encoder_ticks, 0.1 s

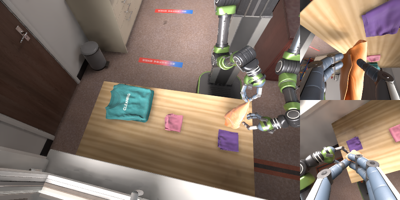R joints -13 24 126 31 -97 133, 587 -48 1163, 46 7 -89, -28 -93 -22, 0, tips 0 -6 146, 12 3 147, -12 3 148. L joints -3 29 72 52 -77 168, 622 18 955, -35 -60 -72, 86 -51 0, 32, tips 0 25 145, 12 -24 147, -12 -24 147. Torso joints 658. Base. Camera 1071 -378 2022, -41 -19 -89, -20 97 -11
1895,2316,3479,2401,944,3558,0,0,-6,146,12,3,147,-12,3,148,2010,2378,2864,2639,1170,3965,32,0,25,145,12,-24,147,-12,-24,147,658,0,0,2048

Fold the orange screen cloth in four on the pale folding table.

1895,2316,3479,2401,944,3558,0,0,8,139,12,-8,142,-12,-9,142,2000,2369,2867,2637,1181,3966,32,0,25,145,12,-24,147,-12,-24,147,658,0,0,2048
